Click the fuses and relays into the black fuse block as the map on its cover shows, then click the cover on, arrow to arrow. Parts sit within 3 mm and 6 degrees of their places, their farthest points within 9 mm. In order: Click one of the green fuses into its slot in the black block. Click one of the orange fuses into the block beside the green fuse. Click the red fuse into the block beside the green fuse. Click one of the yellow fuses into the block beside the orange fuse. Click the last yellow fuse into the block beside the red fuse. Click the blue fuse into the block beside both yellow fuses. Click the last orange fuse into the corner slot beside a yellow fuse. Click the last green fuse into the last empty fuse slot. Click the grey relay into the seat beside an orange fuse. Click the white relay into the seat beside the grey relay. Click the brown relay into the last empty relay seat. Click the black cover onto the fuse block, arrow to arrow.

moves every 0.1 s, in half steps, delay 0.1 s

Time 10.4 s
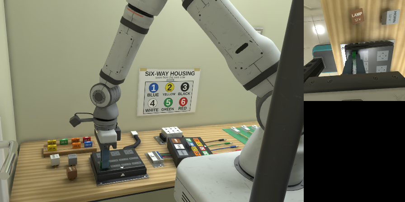C517 R468612432499600500465500594008e510471417

R500500500
hold
hold
hold
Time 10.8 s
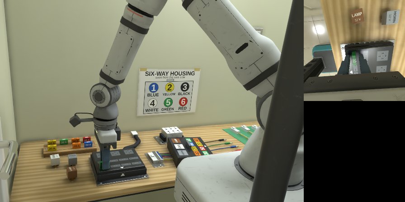C517 R468612432499600500465500594024e510471417

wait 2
R500484500
R499466502
R495440509
R486428520
R464444548
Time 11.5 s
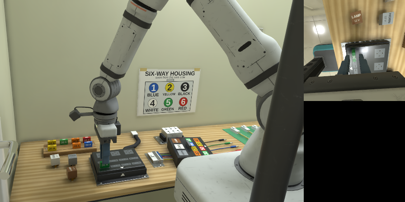C517 R468605433499600500465499594024e514467416

R442474575
R429496593
R428500595
R429500593500500500500
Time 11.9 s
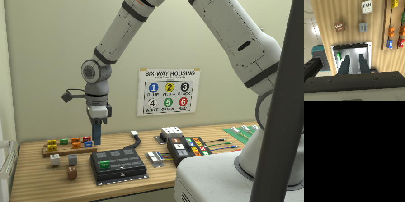C517 R457598446500600500465500594024e514469421

R429500593
R428504595
R430508591
R441530577
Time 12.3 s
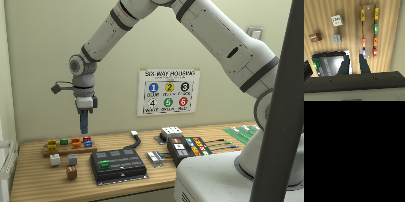C517 R441598468500600500465500594024e505485433

R454552561
R473556535
R489542515
R497522501
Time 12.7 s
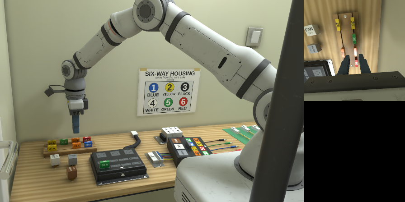C517 R433606479500600500465500594024e500497439

hold
hold
hold
hold
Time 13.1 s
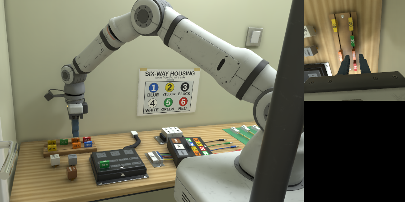C517 R432609479500600500465500594024e499499439

hold
R500506500
R501514498
R501526498
R500532500
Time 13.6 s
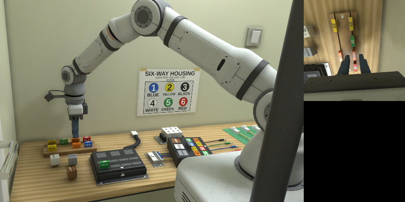C517 R432611479500600500465500594024e499499439

R500528500
R500518500
R500508500
R500502500
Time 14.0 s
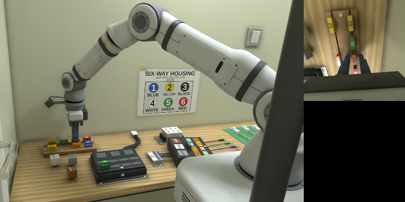C517 R432616479500600500465500594024e497503440

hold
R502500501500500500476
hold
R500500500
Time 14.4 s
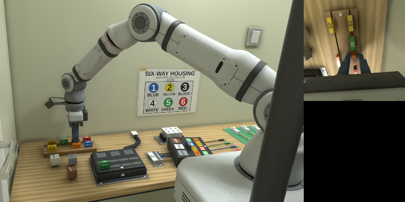C517 R432617479500600500465500594022e497503440

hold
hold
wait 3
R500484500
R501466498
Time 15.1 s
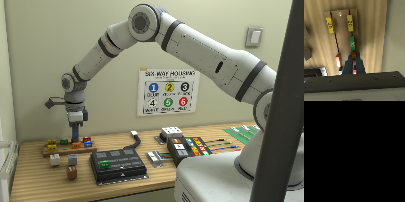C517 R432617479500600500465500594008e497503440

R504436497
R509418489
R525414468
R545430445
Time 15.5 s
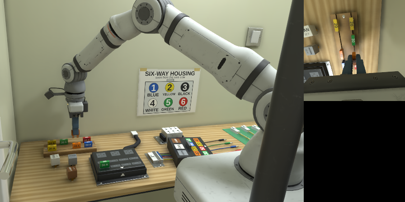C517 R433605478499600500465500594009e500495438

R562456427
R570482416
R573498411
R573500410
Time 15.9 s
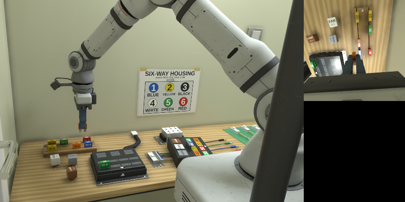C517 R444595464499600500465499594008e509478429

R575502411
R573510415
R558532429
R542554450
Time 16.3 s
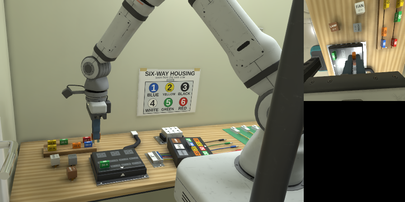C517 R460596446499600500465499594008e516468420

R521556475
R507542492499500502500
R501522498
R500508500
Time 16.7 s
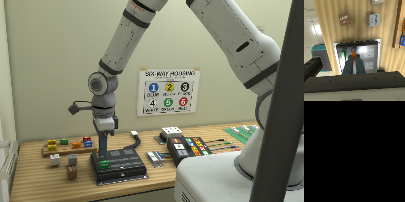C517 R465606440499600500465500594008e513470420

hold
hold
R500502500
R499504502
R499508502
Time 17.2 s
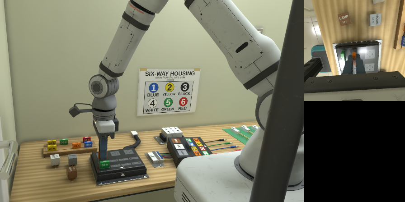C517 R465608440499600500465500594008e512470420

R500510500
R500512500
R500512500
R500514500
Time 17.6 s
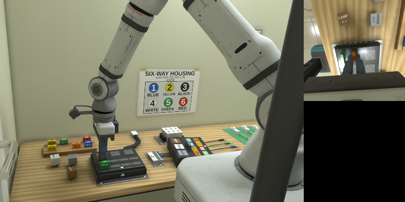C517 R465609440499600500465500594008e511472420

R500516500
R500516500
R500520500
R500524500
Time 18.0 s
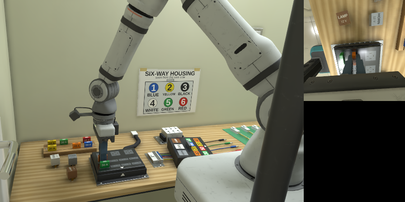C517 R465611440498600500465499594008e510472421

R500526500
R500518500
R500514500
R500508500
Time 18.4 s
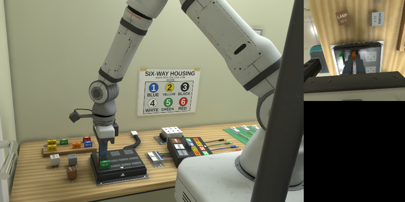C517 R465612440499600500465499594008e510473421

R500504500
R500498500
hold
hold
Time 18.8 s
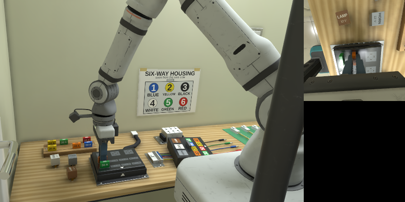C517 R465612440499600500465500594008e510473421

R500498500500500500516
R500500500
hold
hold
hold
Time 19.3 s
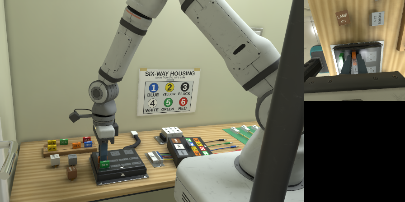C517 R465612440499600500465500594023e510473421

hold
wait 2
R500488500
R500472500
R499446502
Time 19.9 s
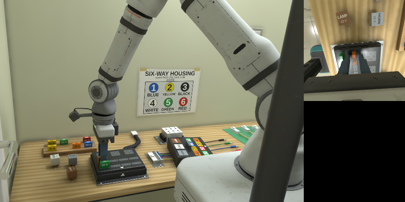C517 R465610440499600500465500594024e510473421

R496432507
R481442538
R463466569
R452488590
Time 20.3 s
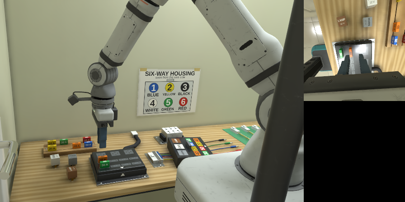C517 R463599445499600500465499594024e516467419

R450498593
R450500593
R450502593501500498500
R450506593
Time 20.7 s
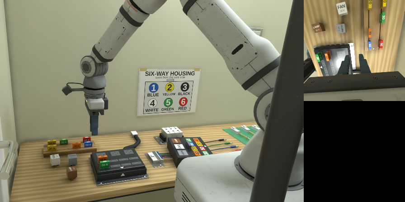C517 R451598466500600500465500594024e511477431

R453514588
R462534571
R474552550
R485552526
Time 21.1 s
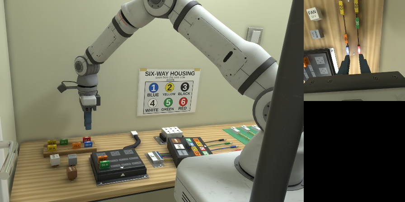C517 R443604481500600500464500593024e505490440

R494536510
R499518502
hold
hold
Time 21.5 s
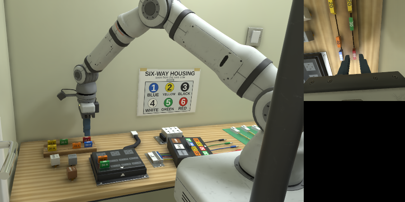C517 R442609483500600500465500593024e504494441

hold
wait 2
R500506500
R500514500
R500524500
